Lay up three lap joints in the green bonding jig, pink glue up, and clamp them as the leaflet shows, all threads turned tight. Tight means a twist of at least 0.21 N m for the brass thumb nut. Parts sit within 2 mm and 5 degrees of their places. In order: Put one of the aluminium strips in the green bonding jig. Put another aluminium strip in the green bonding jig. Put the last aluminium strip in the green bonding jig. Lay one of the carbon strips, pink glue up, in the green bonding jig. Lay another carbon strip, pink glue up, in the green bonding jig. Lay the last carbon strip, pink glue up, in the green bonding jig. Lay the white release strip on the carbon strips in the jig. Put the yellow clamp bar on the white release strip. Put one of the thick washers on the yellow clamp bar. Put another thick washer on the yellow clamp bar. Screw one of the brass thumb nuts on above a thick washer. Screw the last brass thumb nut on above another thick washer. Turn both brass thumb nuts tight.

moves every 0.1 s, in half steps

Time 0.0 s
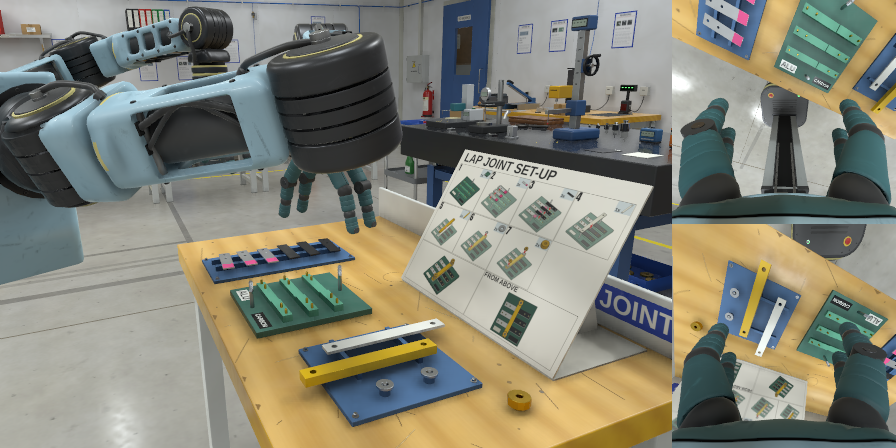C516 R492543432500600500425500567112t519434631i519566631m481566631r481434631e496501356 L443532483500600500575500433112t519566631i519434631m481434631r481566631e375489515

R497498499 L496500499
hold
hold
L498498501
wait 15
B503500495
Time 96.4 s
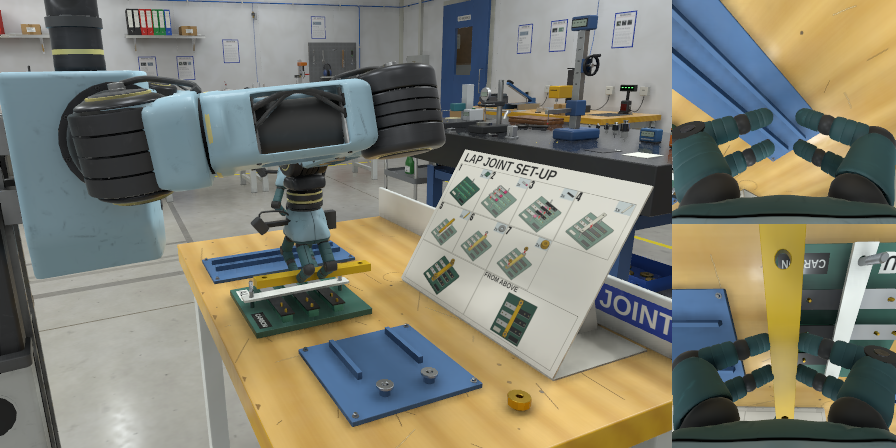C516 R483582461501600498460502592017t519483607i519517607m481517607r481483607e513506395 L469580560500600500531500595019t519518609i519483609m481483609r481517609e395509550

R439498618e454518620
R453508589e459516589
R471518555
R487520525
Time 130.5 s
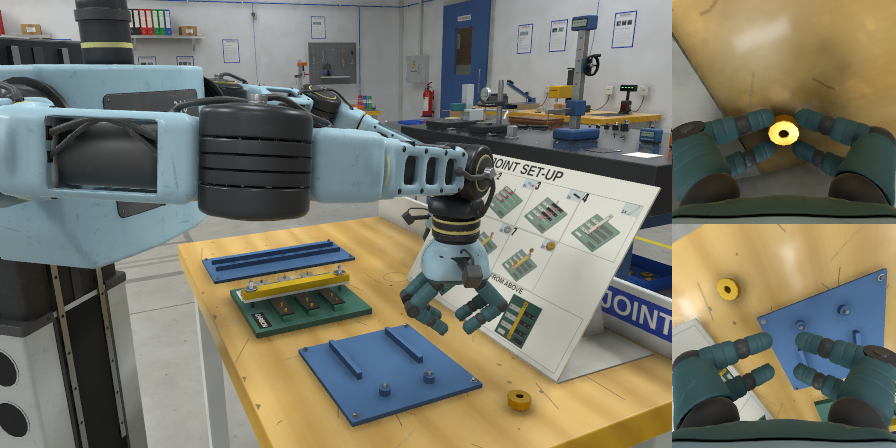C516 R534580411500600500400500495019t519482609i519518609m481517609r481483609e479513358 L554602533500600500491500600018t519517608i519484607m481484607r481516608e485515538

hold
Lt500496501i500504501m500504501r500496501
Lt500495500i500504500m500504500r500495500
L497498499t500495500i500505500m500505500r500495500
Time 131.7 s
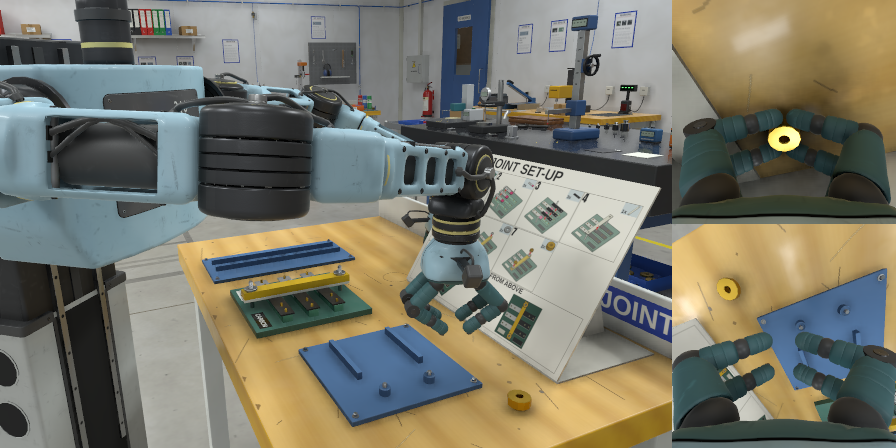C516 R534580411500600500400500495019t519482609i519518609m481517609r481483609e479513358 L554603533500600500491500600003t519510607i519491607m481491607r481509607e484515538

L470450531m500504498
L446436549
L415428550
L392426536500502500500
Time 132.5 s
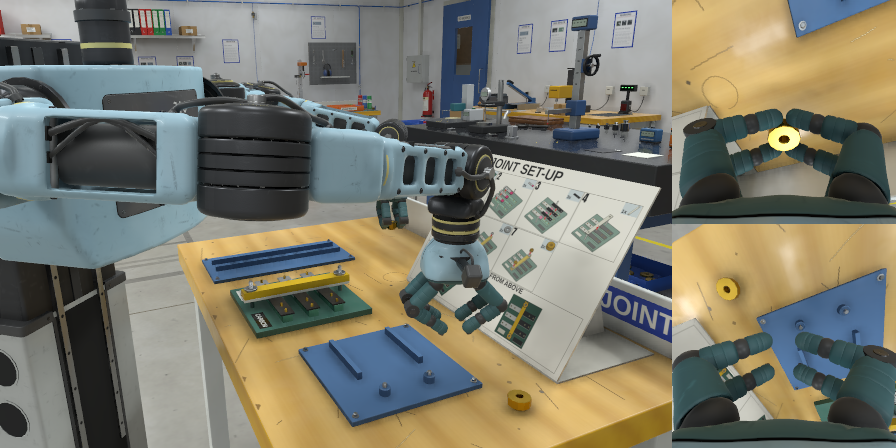C516 R534580411500600500400500495019t519482609i519518609m481517609r481483609e479513358 L524583538501600501494499600002t519509608i519491607m481491607r481508608e449512551

L370480434499506503500e391498495
L383486436e404498488
L410492449499504503500
L439496465
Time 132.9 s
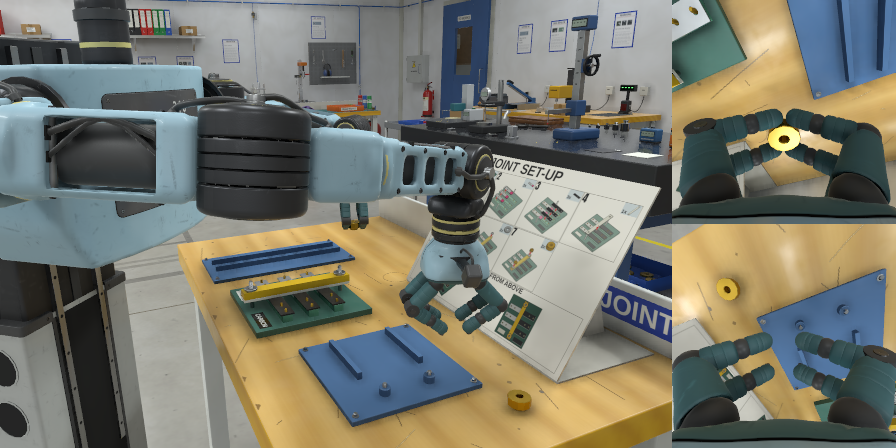C516 R534580411500600500400500495019t519482609i519518609m481517609r481483609e479513358 L503580528501600501497499600002t519509608i519491607m481491607r481508608e430512549

L467498481
hold
hold
hold
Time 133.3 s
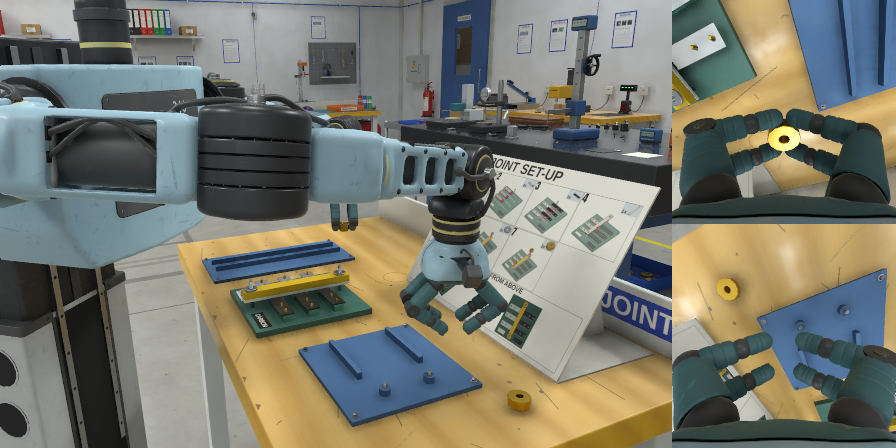C516 R534580411500600500400500495019t519482609i519518609m481517609r481483609e479513358 L500580525500600500497500600002t519509608i519491607m481491607r481508608e427511549

hold
L497498497
R497498497 L499498496498502501500 B500500501
R498498492500502500500 L502498493 B500500503
R497498490 L506498492500502500500 B499500504
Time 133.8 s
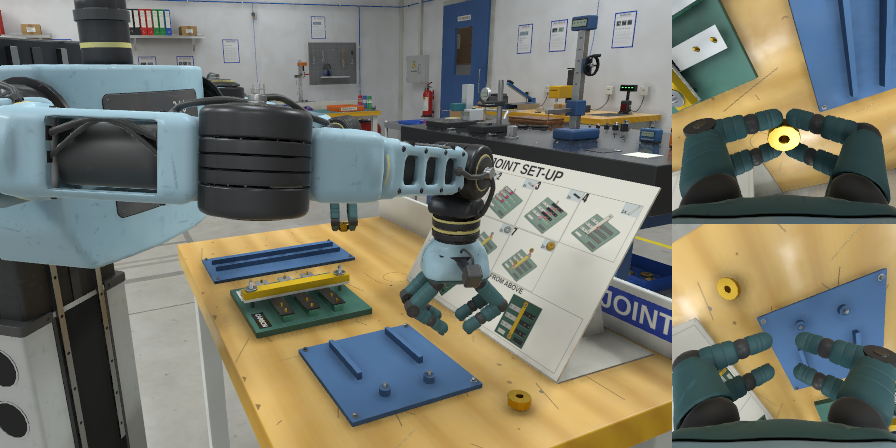C516 R534580411500600500400500495019t519482609i519518609m481517609r481483609e479513358 L499580525500600499498501600002t519509608i519491607m481491607r481508608e427511549

R498498486500502500500 L507498489 B499500505
R497498484500502500500 L509498489500504500500 B499501507
R498500480500504500500 L512498486500504500500 B499501508
R497500478500504500500 L516498484500504500500 B498501509
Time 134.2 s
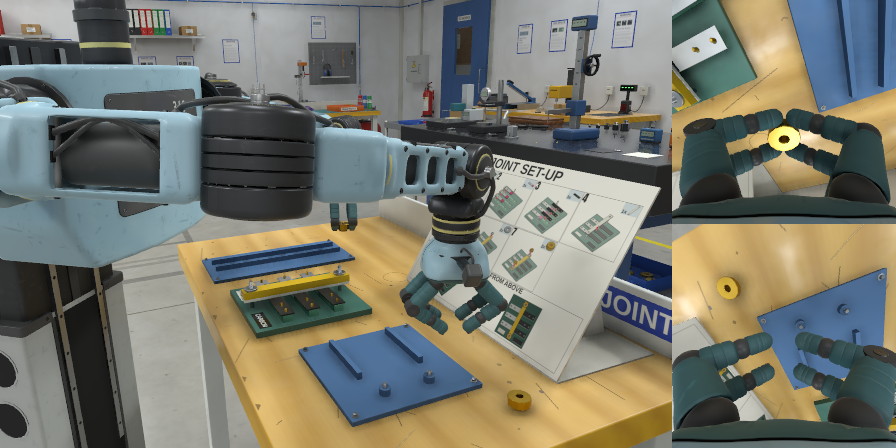C516 R534580411500600500400500495019t519482609i519518609m481517609r481483609e480513358 L499580525500600500497500600002t519509608i519491607m481491607r481508608e428511550

R498500473500506500500 L517498482500504500500 B498500511
R497498470500506500500 L518498477499506498500 B498501512
R497498470500506500500 L521498474499506498500 B498501513
R498498467500506500500 L525498473499508498500 B498501514
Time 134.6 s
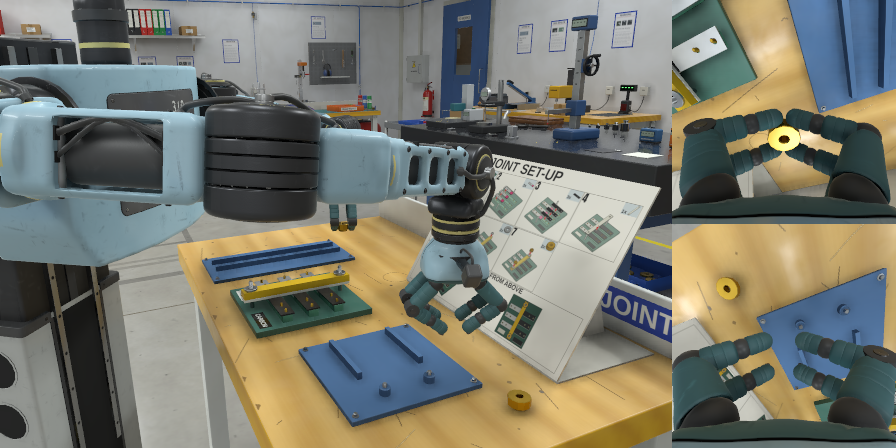C516 R534580411500600500400500495019t519482609i519518609m481517609r481483609e481513357 L499580526500600500497500600002t519509608i519491607m481491607r481508608e428511552

R497498465500508500500 L528498474500508500500 B498501516
R497498459500508500500 L528498470502508499500 B497501517
R497500459500508500500 L530498469502508499500 B497501518
R497500457500508500500 L531498467499508498500 B497501518
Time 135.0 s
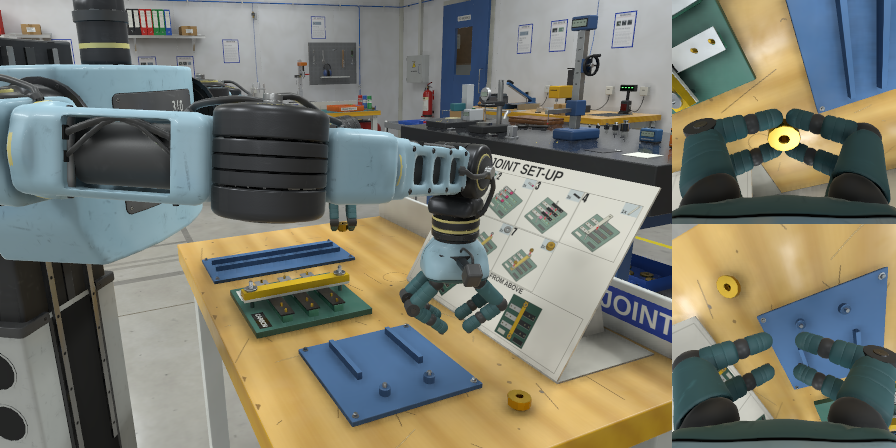C516 R534580411500600500400500495019t519482609i519518609m481517609r481483609e483513355 L499580526500600500497500600002t519509608i519491607m481491607r481508608e429511555

R496500455500510500500e492492469 L533496466499510498500 B497501519
R498498453500510500500 L537498463499510498500 B497501520
R497498451500510500500 L538498461500510500500 B497501521
R496498449500510500500 L538498461500510500500 B497502522
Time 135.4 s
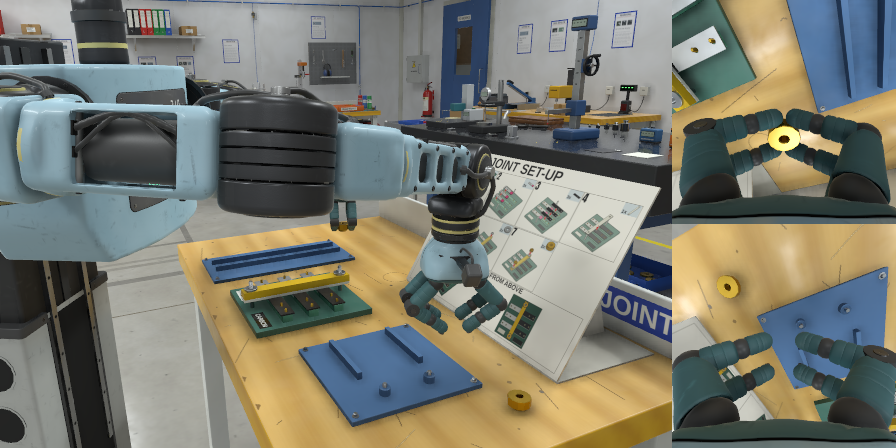C516 R534580411500600501400500495019t519482609i519518609m481517609r481483609e484511354 L499580526500600500497500600002t519509608i519491607m481491607r481508608e430511558

R496500447498510501500 L540498460500510500500 B496502523
R497498444498512501500 L540498460499512498500 B496502523
R497498444500512500500 L541498458499512498500 B496501524
R496498442500512500500 L542496455499512498500 B496501524
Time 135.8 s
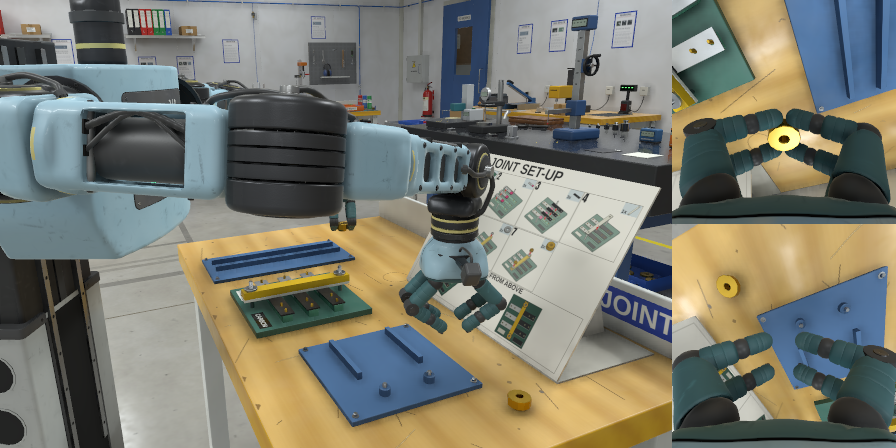C516 R534580412500600500400500495019t519482609i519518609m481517609r481483609e486511353 L499580526500600500497500600002t519509608i519491607m481491607r481508608e431511560

R496500440500512500500 L544498453500512500500 B496501525
R496500440500512500500 L544498454500512500500 B496502525
R496498442500512500500e485492459 L545498456500512500500 B496502525
R496498442500512500500 L545498456499512498500 B496502525
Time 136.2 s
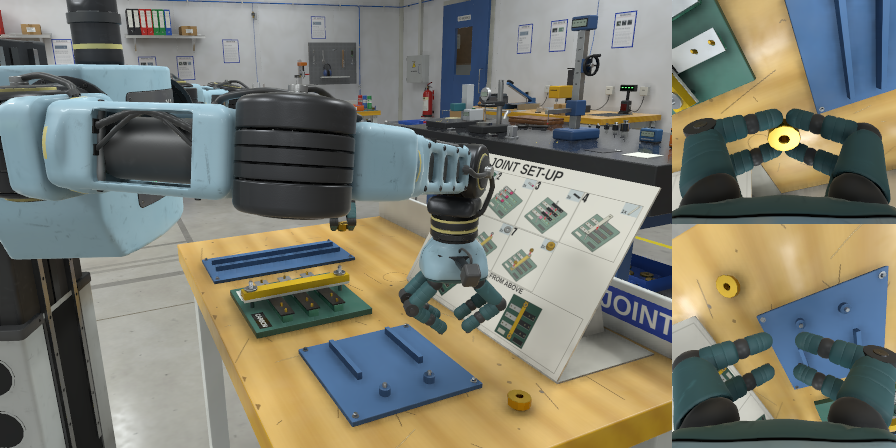C516 R534580412501600500400501495019t519482609i519518609m481517609r481483609e488511351 L499580526500600500497500600002t519509608i519491607m481491607r481508608e432511562

R496498440498512501500 L544498454499512498500 B496501525
R497498438501512502500 L544498453499512498500e569496485 B496501525
R497500438501512502500 L546496452502512499500e568492483 B496501526
R498500440500512500500 L546496454502512499500 B496502526
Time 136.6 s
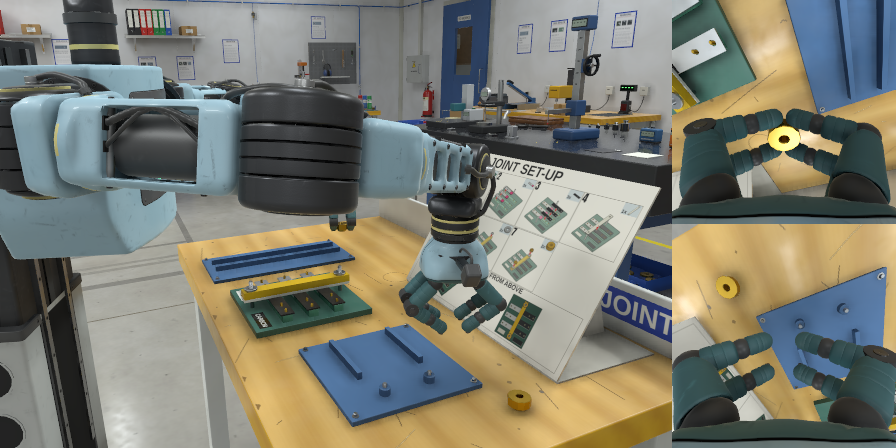C516 R534580412500600501400500495019t519482609i519518609m481517609r481483609e489510350 L498580526500600500497500600002t519509608i519491607m481491607r481508608e432511562

R496500442498512501500 L545498456499512498500 B496502525
R496498442498512501500 L545498456499512498500 B497502524
R496498442500512500500 L543498457499512498500 B497501524
R498500442500510500500 L542498455500512500500 B496501524
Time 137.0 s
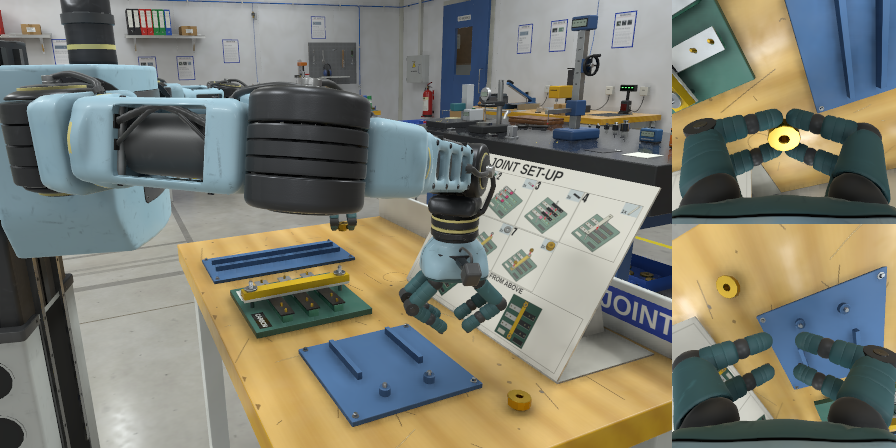C516 R534580412500600500400500495019t519482609i519518609m481517609r481483609e490510350 L499580526500600500497500600002t519509608i519491607m481491607r481508608e432511561

R499500444500510500500 L542498455500510500500 B496502524
R496498447500510500500 L540496456499510498500 B496502523
R496498449500512500500 L540498462499510498500 B496501522
R497498451500510500500e482494470 L538500463499510498500e531504486 B497501521
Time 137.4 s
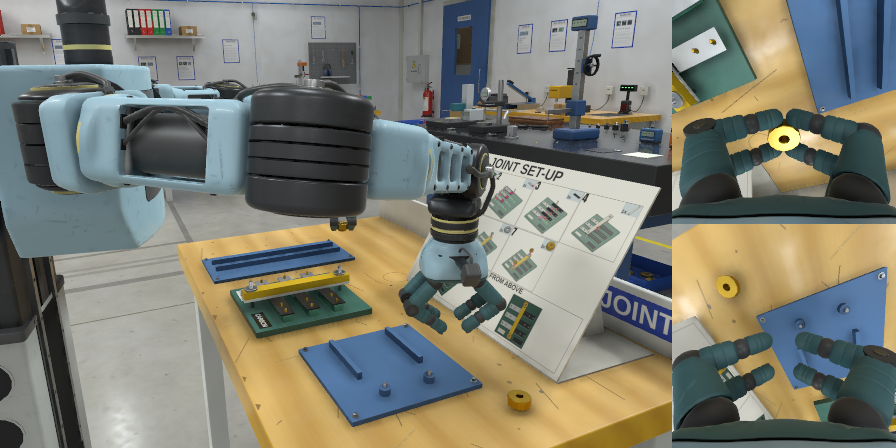C516 R534580412500600500400500495019t519482609i519518609m481517609r481483609e491510349 L499580526500600500497500600002t519509608i519491607m481491607r481508608e431511560

R496500449500510500500 L537498463502510499500e549496476 B497501521
R498500453498510501500 L537498463502510499500e550496474 B497501520
R499498456498510501500 L535498466500510500500e548494474 B497501519
R497498457500508500500 L531498467499510498500 B497502518
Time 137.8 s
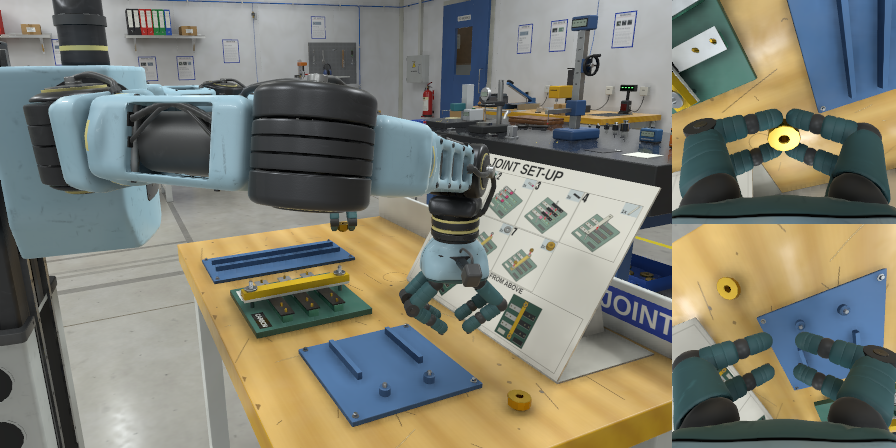C516 R534580411500600500400500495019t519482609i519518609m481517609r481483609e491509349 L499580525500600500497500600002t519509608i519491607m481491607r481508608e431511558

R497500459500508500500 L530498469499508498500 B497502517
R497500463500508500500 L527498473499508498500 B498501516
R497498465500508500500 L525498473500506500500 B498500515
R500500466500506500500 L526498475500506500500 B498501514
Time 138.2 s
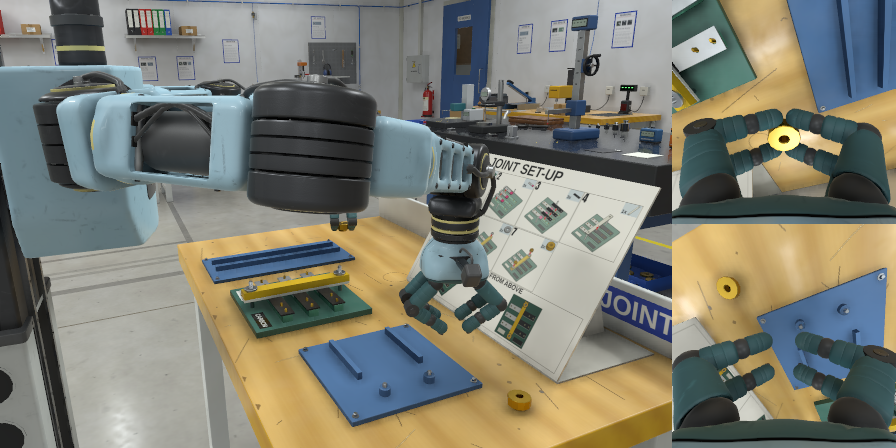C516 R534580411500600500400500495019t519482609i519518609m481517609r481483609e491509349 L499580526500600500497500600002t519509608i519491607m481491607r481508608e430511556

R499500469500506500500 L522498476500506500500 B498501513
R496498474500506500500 L519498479499506498500 B498501511
R497498478 L516500484499506498500 B498500510
R498498480498504501500 L514498485 B498501509
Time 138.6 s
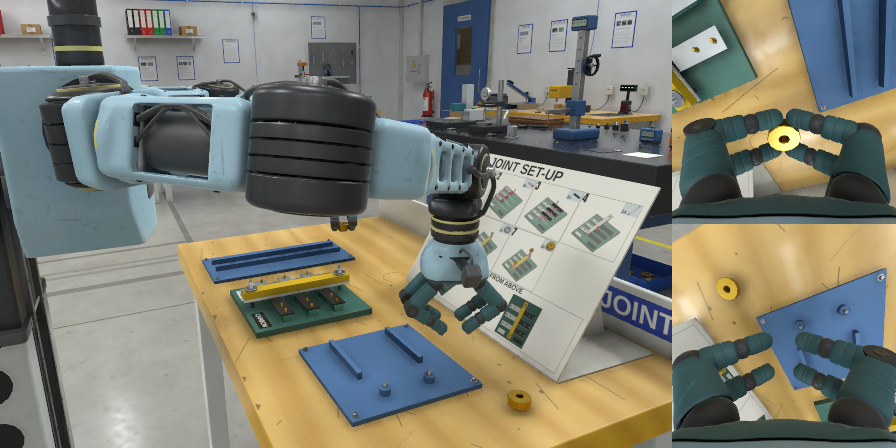C516 R534580411500600501400500495019t519482609i519518609m481517609r481483609e491510349 L499580525500600500497500600002t519509608i519491607m481491607r481508608e429511554

R498498482498504501500 L512498486500504500500 B499501508
R497498484 L511498488 B499500506
R498498488500502500500 L508500491 B500500505
R499500490 L504498492502502499500
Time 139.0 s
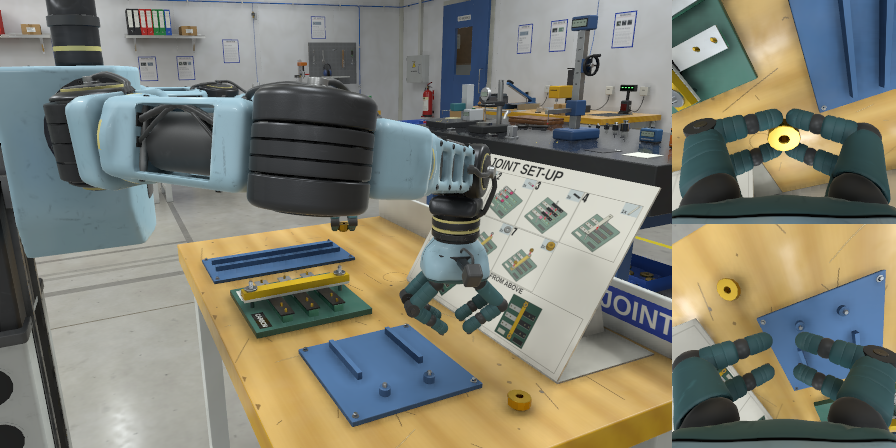C516 R534580411500600500400500495019t519482609i519518609m481517609r481483609e491510349 L499580525500600500497500600002t519509608i519491607m481491607r481508608e429511553

L501498496 B500500502
L500498500
hold
hold
R497498499
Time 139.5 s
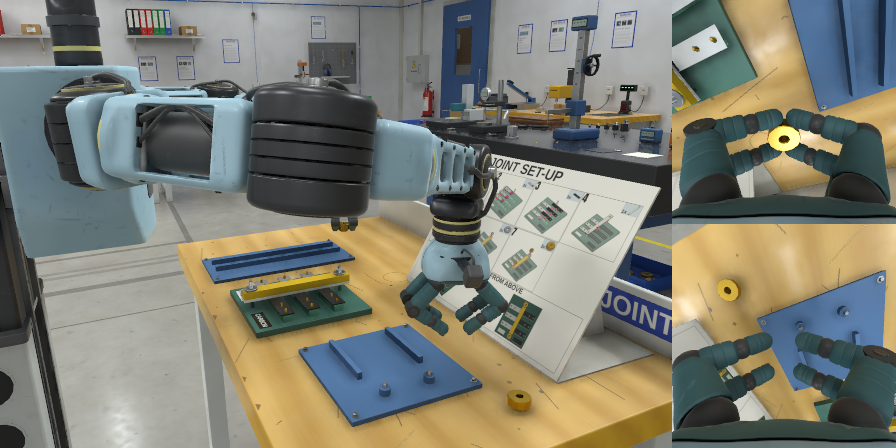C516 R534580411500600500400500495019t519482609i519518609m481517609r481483609e491510349 L499580525500600500498500600002t519509608i519491607m481491607r481508608e429511553

hold
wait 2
L498486501
L494472495
L477466474500502500500
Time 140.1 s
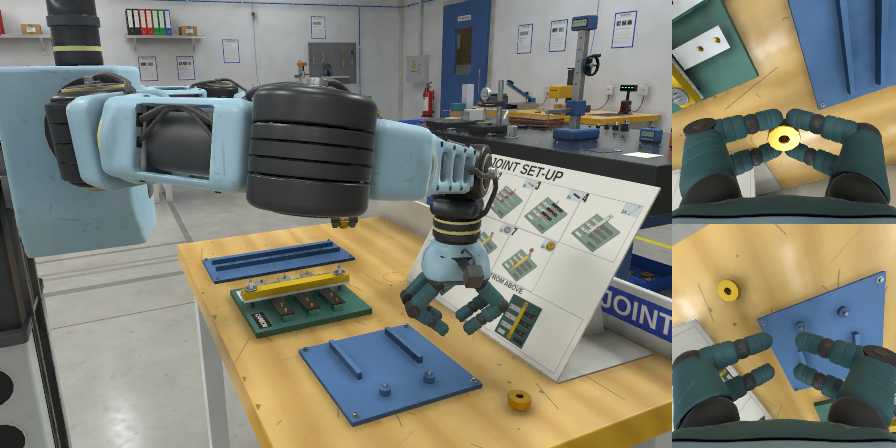C516 R534580410500600500400500495019t519482609i519518609m481517609r481483609e491510349 L499577525500600500498500600002t519509608i519491607m481491607r481508608e429511553

L454468447500506500500
L432478419500508500500
L418488400500510500500
L409496391498510501500
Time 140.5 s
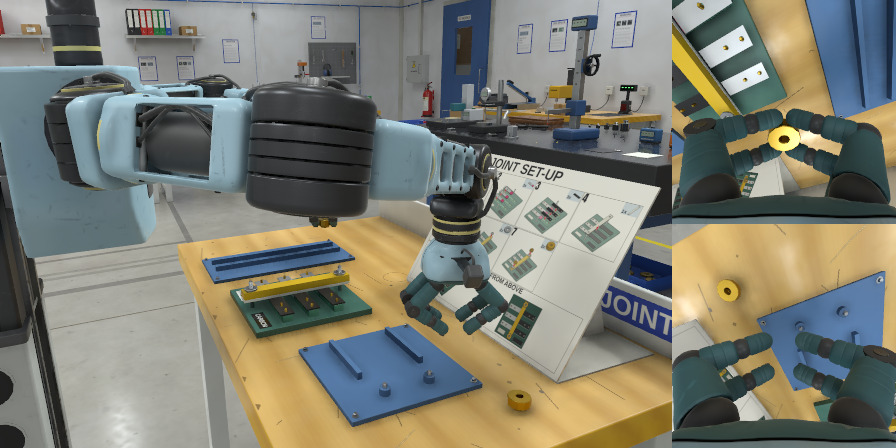C516 R534580410500600500400500495019t519482609i519518609m481517609r481483609e491510349 L488574510501600501503499600002t519509608i519491607m481491607r481508608e426509555

L405500387499510503500
L405500387499510503500e517496488
L405500385499510503500e526496483
L405500385498510501500e536496474
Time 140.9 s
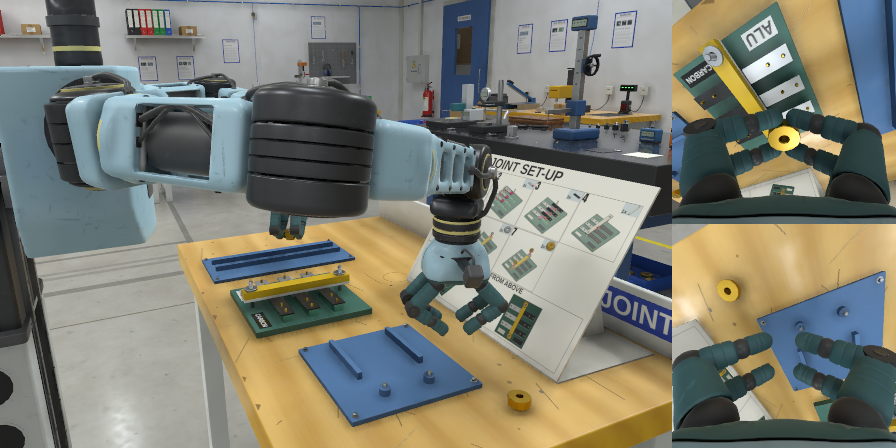C516 R534580410500600500400500495019t519482609i519518609m481517609r481483609e491510349 L471574491501600501508499600002t519509608i519491607m481491607r481508608e428508554

L407504387498510501500
L418522400498510501500
L429542415499510503500
L453554446
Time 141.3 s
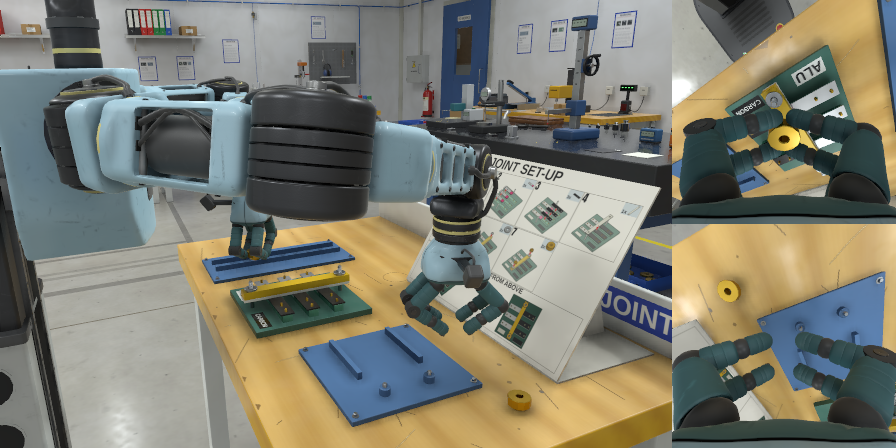C516 R534580410500600500400500495019t519482609i519518609m481517609r481483609e491510349 L459577475501600501514499599002t519509608i519491607m481491607r481508608e436510547

L474552472
L489538493
L496522499
L496510501
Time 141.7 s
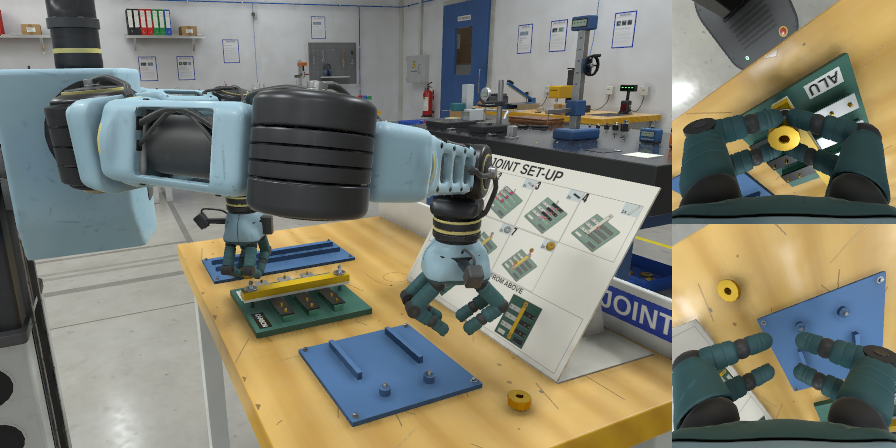C516 R534580410500600500400500495019t519482609i519518609m481517609r481483609e491510349 L456585472500600500515500599002t519509608i519491607m481491607r481508608e439514544

L498506501
hold
hold
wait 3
L497500503
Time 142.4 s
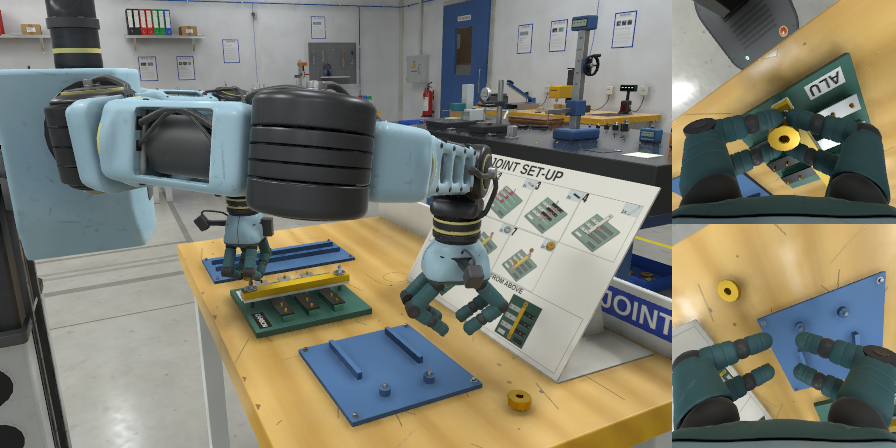C516 R534580410500600500400500495019t519482609i519518609m481517609r481483609e491510349 L456586472500600500515500599002t519509608i519491607m481491607r481508608e439515544

L495500504
hold
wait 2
L499500503
L499500504
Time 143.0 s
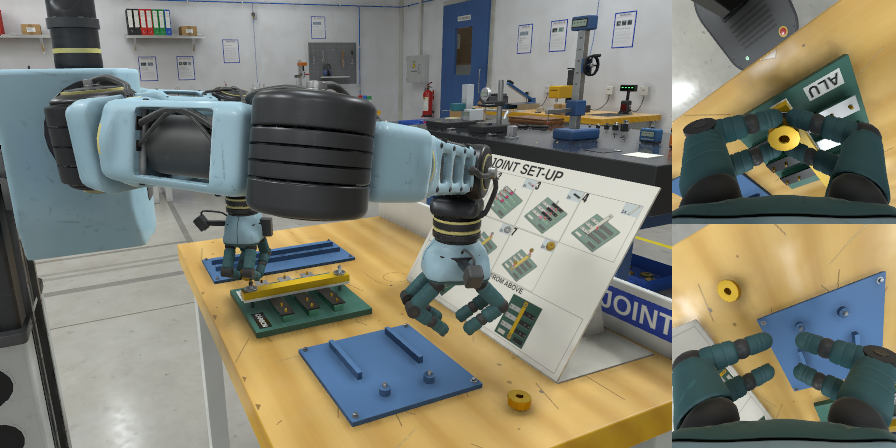C516 R534580410500600500400500495019t519482609i519518609m481517609r481483609e491510349 L456586472500600500515500599002t519509608i519491607m481491607r481508608e438515544

L499502504
hold
L499504503
L498504501
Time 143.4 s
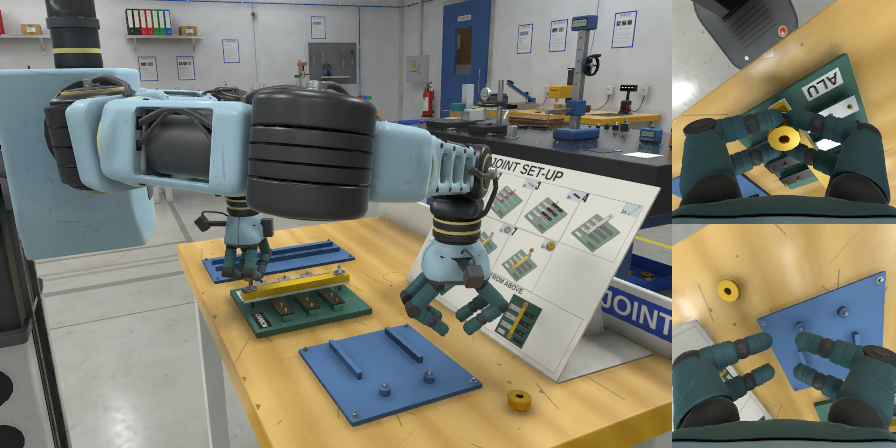C516 R534580410500600500400500495019t519482609i519518609m481517609r481483609e491510349 L456587473500600500515500599002t519509608i519491607m481491607r481508608e438515545

L498508501
L498508501
hold
L496504501
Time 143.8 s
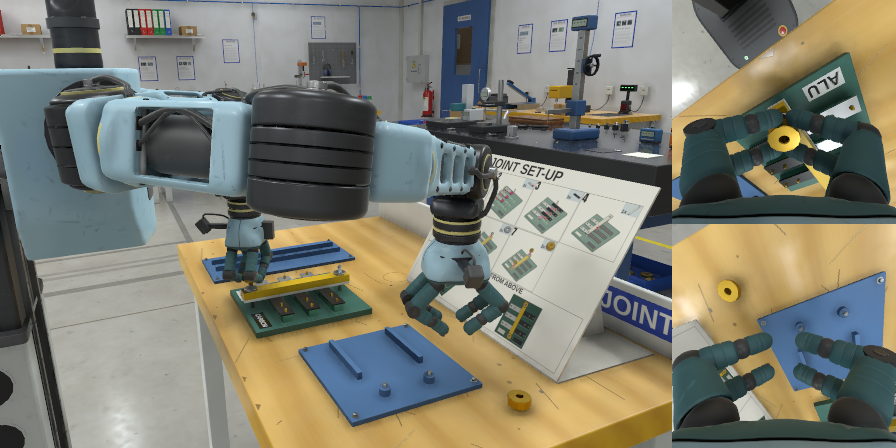C516 R534580410500600500400500495019t519482609i519518609m481517609r481483609e491510349 L456588473500600500515500599002t519509608i519491607m481491607r481508608e438515545

hold
hold
L496490501
L496478501
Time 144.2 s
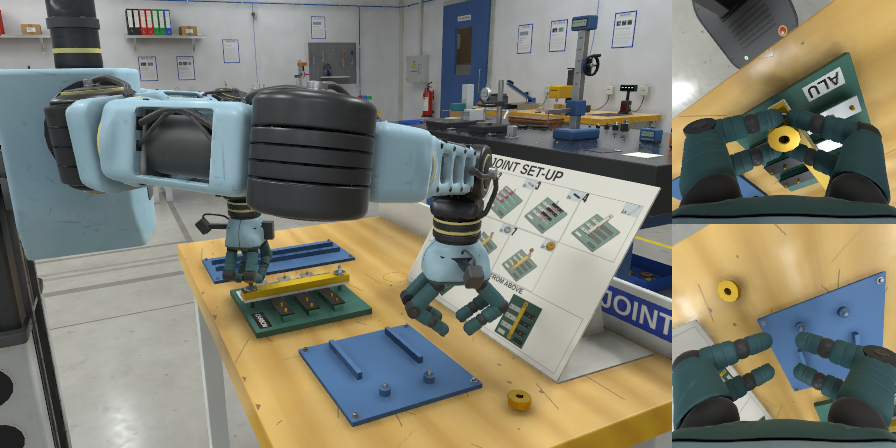C516 R534580410500600500400500495019t519482609i519518609m481517609r481483609e491510349 L456588473500600500515500599002t519509608i519491607m481491607r481508608e438515545

L496476501499498498500
hold
L498498501
L498506501
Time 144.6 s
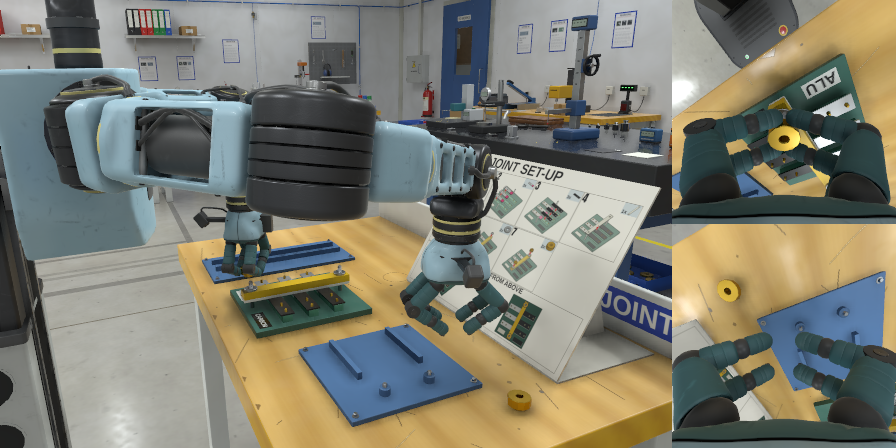C516 R534580410500600500400500495019t519482609i519518609m481517609r481483609e491510349 L456585473501600500514500599002t519509608i519491607m481491607r481508608e438514545

L498508501
hold
hold
L496500499
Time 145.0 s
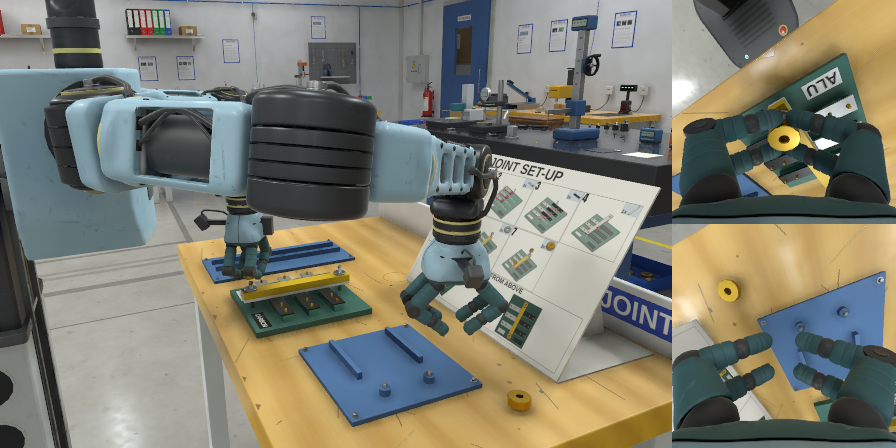C516 R534580410500600500400500495019t519482609i519518609m481517609r481483609e491510349 L456586473501600500514500599002t519509608i519491607m481491607r481508608e438515545

hold
L498500501
hold
hold
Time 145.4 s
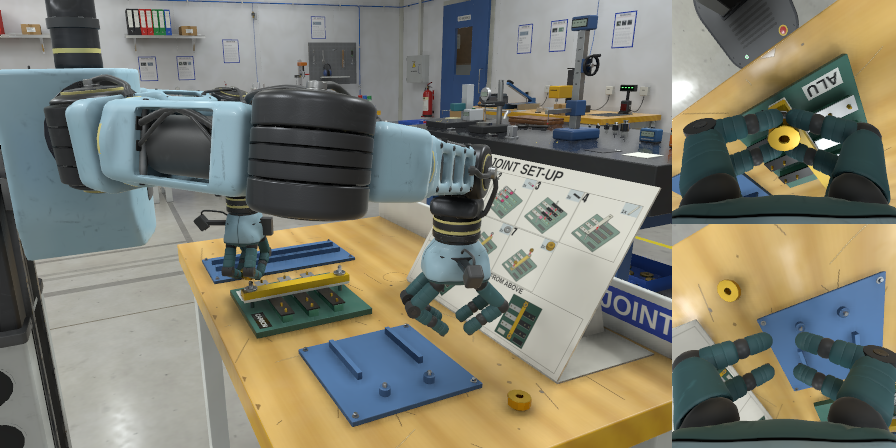C516 R534580410500600500400500495019t519482609i519518609m481517609r481483609e491510349 L456586473501600500514500599002t519509608i519491607m481491607r481508608e438515545

hold
L498500501
L500502500499500503500
hold
L500502500
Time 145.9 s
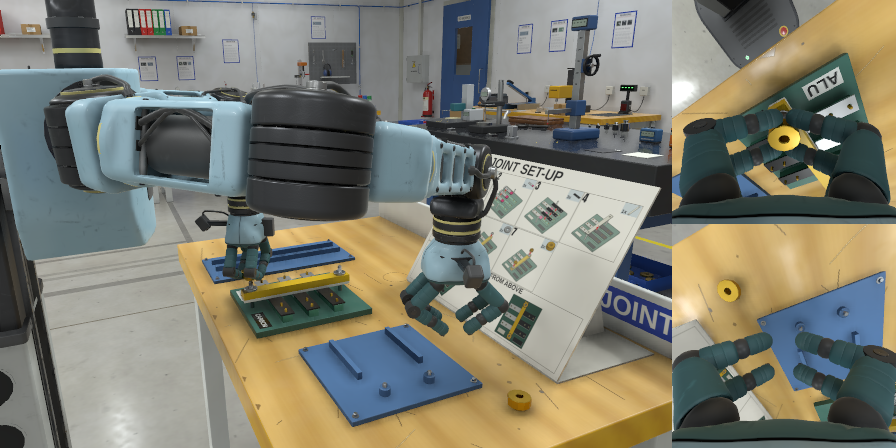C516 R534580410500600500400500495019t519482609i519518609m481517609r481483609e491510349 L456586472499600500514500599002t519509608i519491607m481491607r481508608e438515545

L498504501
L498504501
L498506501
L498508501
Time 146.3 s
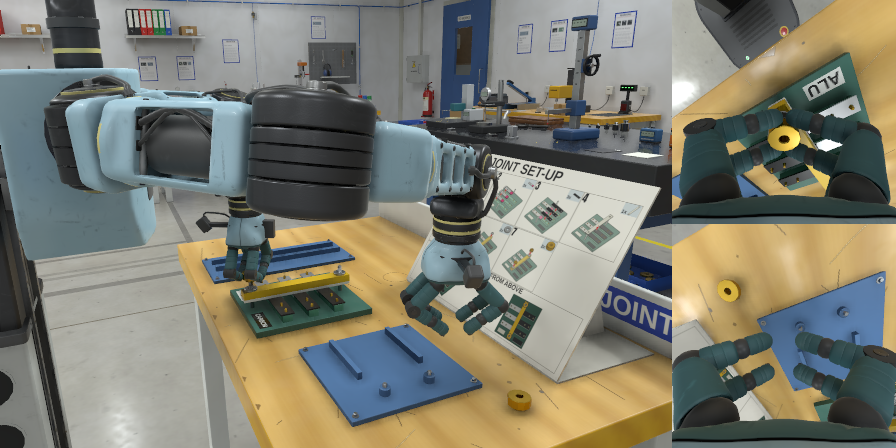C516 R534580410500600500400500495019t519482609i519518609m481517609r481483609e491510349 L456587472499600500514501599002t519509608i519491607m481491607r481508608e438516545

hold
L496504501
hold
hold
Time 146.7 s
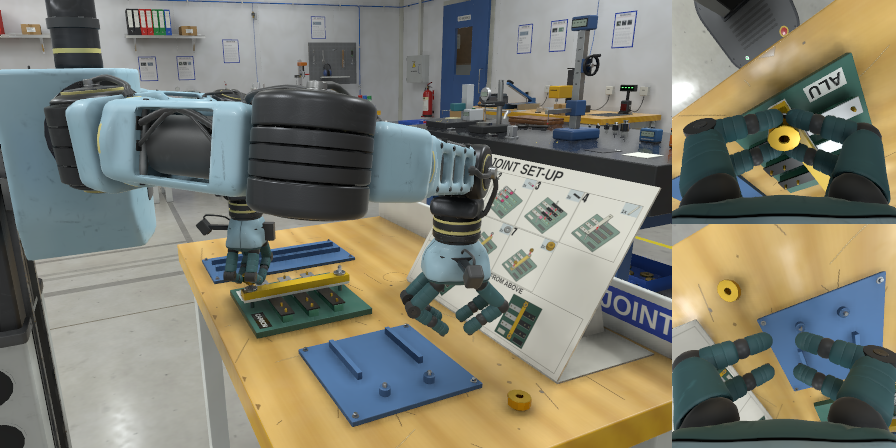C516 R534580410500600500400500495019t519482609i519518609m481517609r481483609e491510349 L456588472499600500514501599002t519509608i519491607m481491607r481508608e438516545

hold
L498502501
L498504501
L498504501
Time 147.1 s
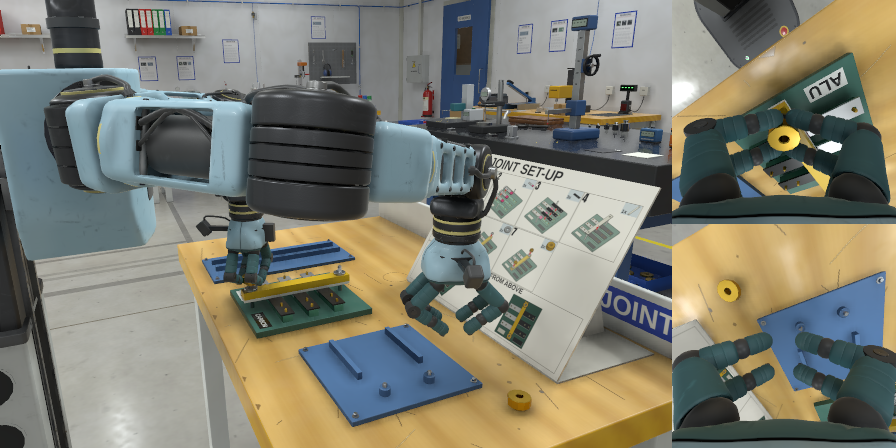C516 R534580410500600500400500495019t519482609i519518609m481517609r481483609e491510349 L456589472499600500514501599002t519509608i519491607m481491608r481508608e438516545

L498504501
hold
hold
R498484501
R503470497
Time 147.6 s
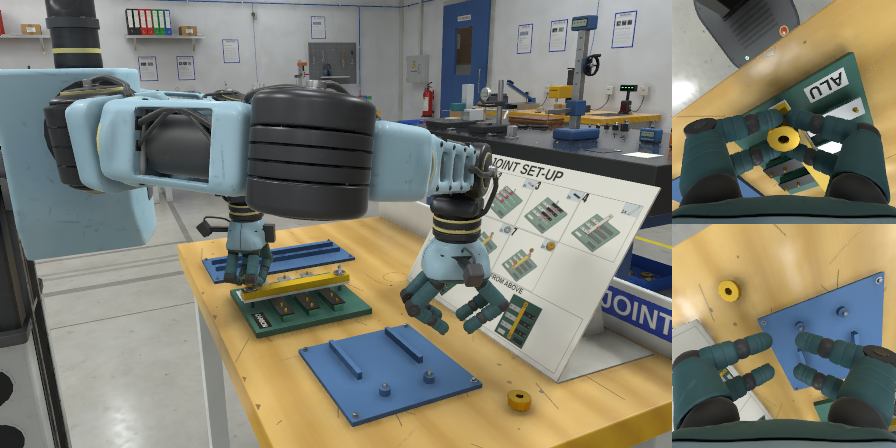C516 R534580410500600500400500495019t519482609i519518609m481517609r481483609e491510349 L456589472499600500514500599002t519509608i519491607m481491607r481508608e438517545

R532464481500498500500
R564472465500496500500
R595500449500494500500
R602534445499494498500e521508533
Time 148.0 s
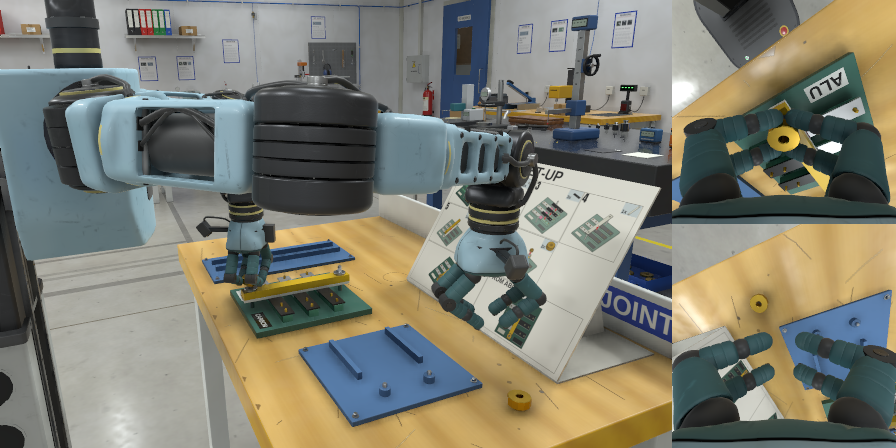C516 R544575405499600500400499493019t519482609i519518609m481517609r481483609e492509350 L456589472499600500514500599002t519509608i519491607m481491607r481508608e438517545

R578576454499494498500e522520535
R544602473e519528534
R515602489
R503578497
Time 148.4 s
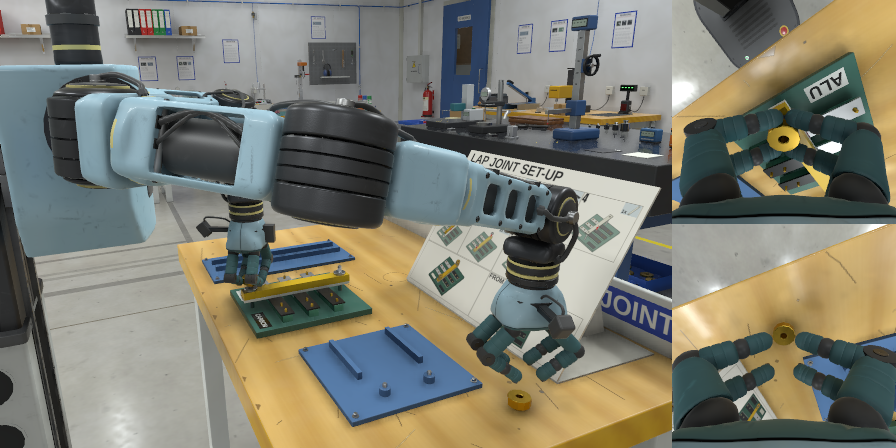C516 R554592399499600500400499490019t519482609i519518609m481517609r481482609e495514355 L456589472499600500514500599002t519509608i519491607m481491607r481508608e438516545

R499548498
R498524501
R496510501
hold
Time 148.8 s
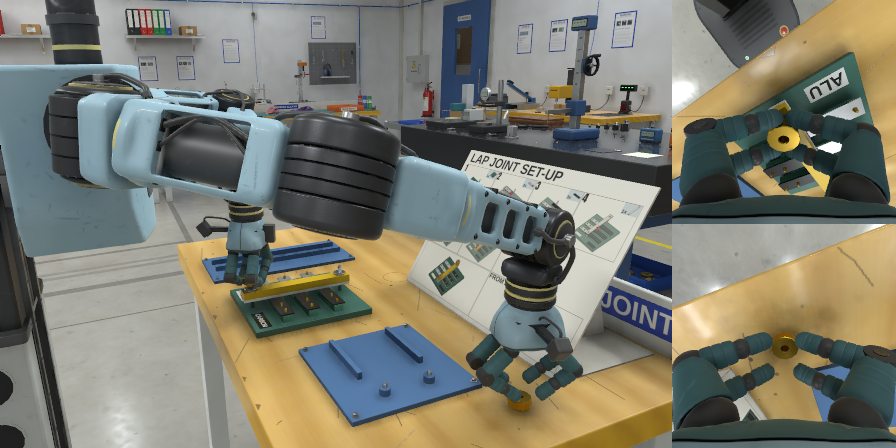C516 R554597399500600500400500490019t519482609i519518609m481517609r481482609e496516357 L456589472499600500514500599001t519509608i519491607m481491607r481508608e438516545

hold
R498498501
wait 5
R497498503
hold
hold
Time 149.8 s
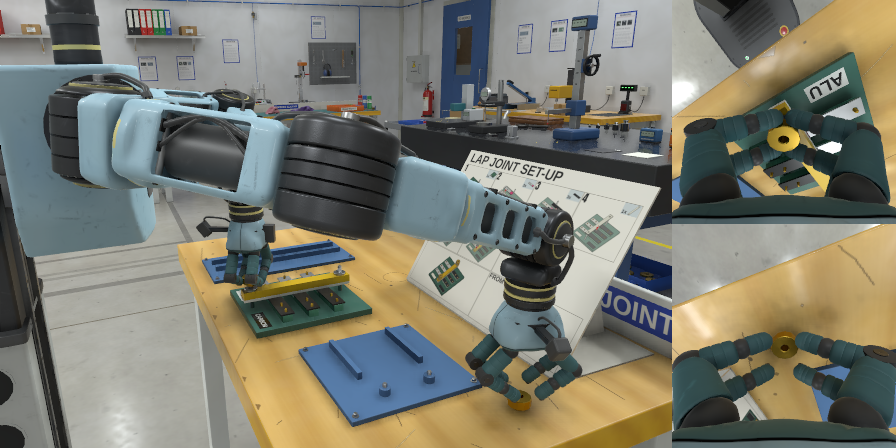C516 R554597399500600500400500490019t519482609i519518609m481517609r481482609e496516357 L456589472499600500514501599001t519509608i519491607m481491607r481508608e438516545

hold
R495504504e500512500
R495514506
R495520506
R497520503t500505500i500495500m500495500r500505500
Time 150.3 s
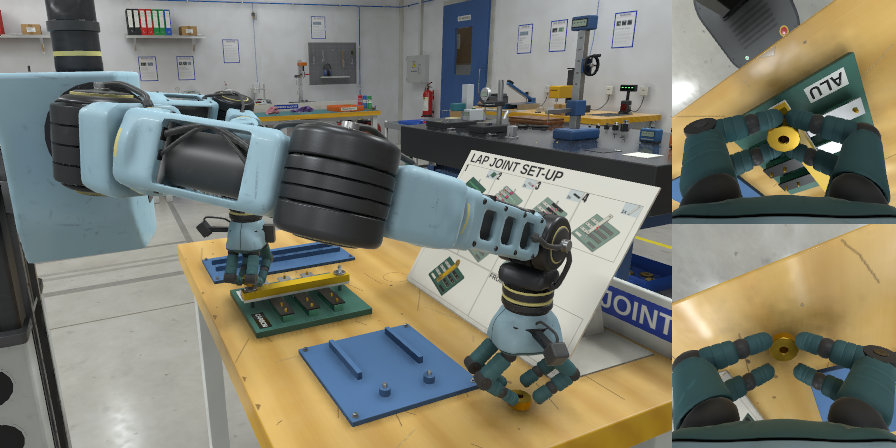C516 R554599400500600500400500490019t519482609i519518609m481517609r481482609e496518357 L456589472499600500514500599001t519509608i519491607m481491607r481508608e438517545

R496516501
R496512501t500505500i500495500m500495500r500505500
Rt500499500i500495500m500495500r500505500
Ri500495500m500495500r500505500
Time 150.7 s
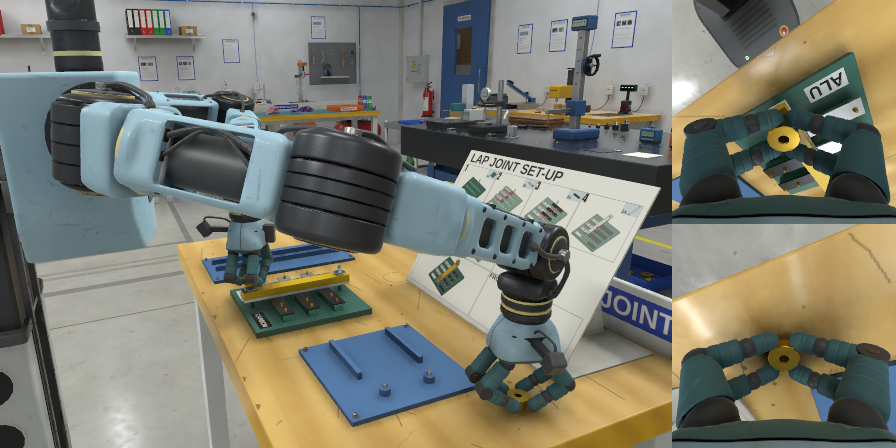C516 R554602400500600500400500490009t519487609i519513609m481512609r481487609e496519358 L456589472499600500514500599001t519509608i519491607m481491607r481508608e438517545

R498500501t500501500i500500499m500501500r500501500
Rt500503499i500499498m500499498r500501498
Rt500505498i500497497m500497497r500503497
Ri500495497m500495497r500504497
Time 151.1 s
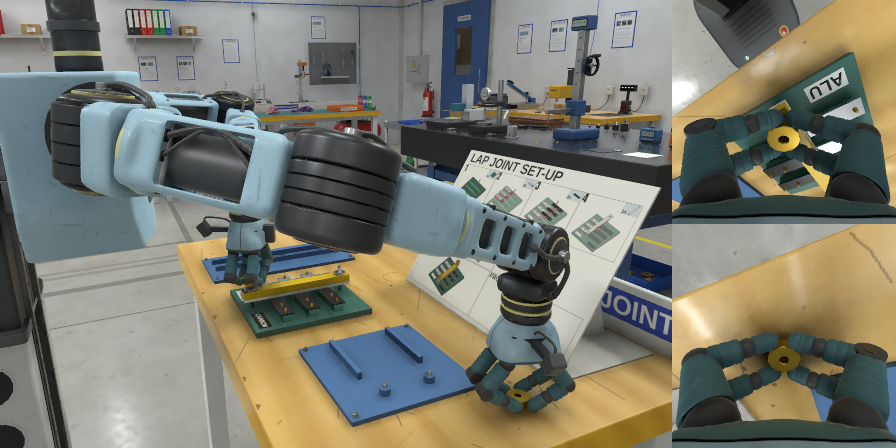C516 R554602400500600500400500490007t519488608i519511608m481510608r481490608e496519358 L456589472499600500514500599001t519509608i519491607m481491607r481508608e438517545

Rt500502499i500497498m500497499r500503499
Rm500498499r500502499
hold
R498496501
